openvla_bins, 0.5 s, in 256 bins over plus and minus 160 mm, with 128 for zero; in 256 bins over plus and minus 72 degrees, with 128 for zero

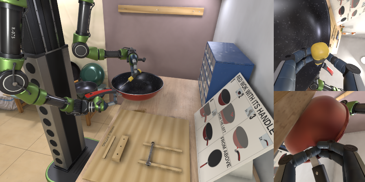R -124 4 1002, 73 -61 30, -67 -72 17, 0, tips 0 -5 129, 12 3 130, -12 4 130. L -8 -103 1060, 14 87 -47, 6 -48 -87, 24, tips 0 21 144, 12 -19 146, -12 -21 145. Base. Camera 1439, 2 -87 -49

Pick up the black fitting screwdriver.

128 128 128 128 128 128 0 128 128 128 128 128 128 128 128 128 128 128 127 122 134 125 18 128 128 128 128 128 128 128 128 128 128 128 128
